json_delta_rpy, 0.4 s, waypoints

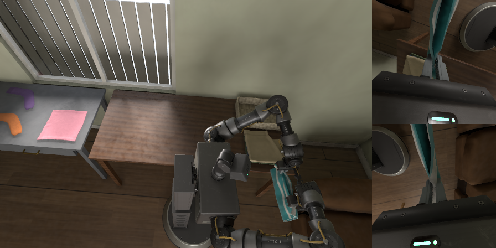R 490 -94 284, 14 0 -99, 99 1 14, 9. L 489 99 284, 15 0 -99, -99 0 -15, 9. Base. Camera -138 -338 1408, 3 57 -82, 100 -1 4

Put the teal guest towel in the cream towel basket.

{"right": {"position": {"x": 0.3, "y": -0.3, "z": 0.1}, "rotation": {"roll": 0.0, "pitch": 0.0, "yaw": -0.2}, "grip": 0.05}, "left": {"position": {"x": 0.1, "y": 0.0, "z": 0.0}, "rotation": {"roll": 0.1, "pitch": 0.0, "yaw": -0.2}, "grip": 0.05}, "base": {"forward": 104.5, "left": 0.0, "turn_left": 0.0}}
